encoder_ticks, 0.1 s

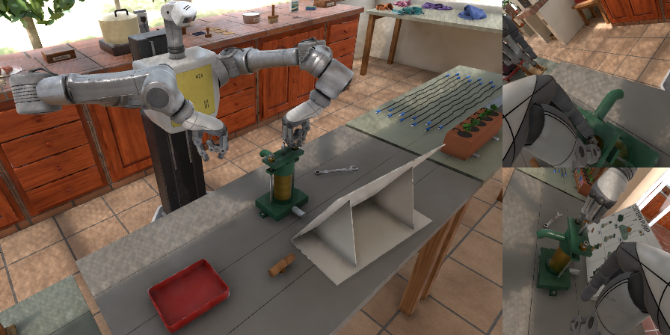R joints 101 82 -79 114 118 -56 -7, 595 -227 264, -1 0 -100, 51 86 0, 12, tips 15 31 135, 17 71 136, 7 47 80, -11 43 71. L joints 96 40 -68 72 131 -85 -61, 659 34 223, 0 1 -100, 45 89 1, 3, tips 16 -36 135, 17 -63 136, 7 -47 80, -11 -44 71. Torso joints 596. Base. Camera 1269 -652 765, -63 53 -57, 65 76 -3
3192,2980,1151,3348,3388,1408,1970,12,15,31,135,17,71,136,7,47,80,-11,43,71,3143,2508,1279,2872,3543,1085,1350,3,16,-36,135,17,-63,136,7,-47,80,-11,-44,71,596,0,0,2048

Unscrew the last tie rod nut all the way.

3193,2980,1151,3349,3388,1407,1970,12,15,31,135,16,70,136,7,47,79,-11,44,71,3166,2611,1199,3060,3467,1330,1674,0,18,-52,130,19,-50,131,7,-47,77,-11,-44,68,595,0,0,2048
